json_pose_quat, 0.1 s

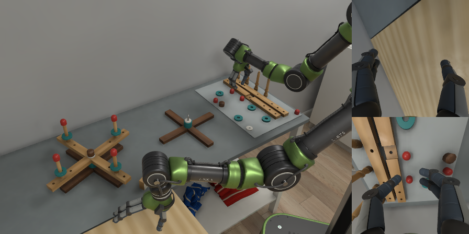R 500 -502 94, 0 0 -100, 65 76 0, 37, tips 0 -28 146, 12 27 146, -12 27 146. L 673 471 152, 49 20 -85, -78 -33 -53, 126, tips 0 75 145, 12 -74 147, -12 -74 147. Base. Camera 398 1017 1033, 22 -76 -62, -96 -29 1
{"right": {"position": [0.500, -0.502, 0.094], "rotation": [0.001, 0.347, 0.938, 0.001], "gripper": 0.037, "thumb": [0.000, -0.028, 0.146], "index": [0.012, 0.027, 0.146], "middle": [-0.012, 0.027, 0.146]}, "left": {"position": [0.673, 0.471, 0.152], "rotation": [0.229, -0.800, 0.533, -0.152], "gripper": 0.126, "thumb": [0.000, 0.075, 0.145], "index": [0.012, -0.074, 0.147], "middle": [-0.012, -0.074, 0.147]}, "base": [0.000, 0.000, 0.000]}

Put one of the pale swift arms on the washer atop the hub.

{"right": {"position": [0.476, -0.542, 0.063], "rotation": [0.001, 0.346, 0.938, -0.002], "gripper": 0.038, "index": [0.012, 0.026, 0.146]}}
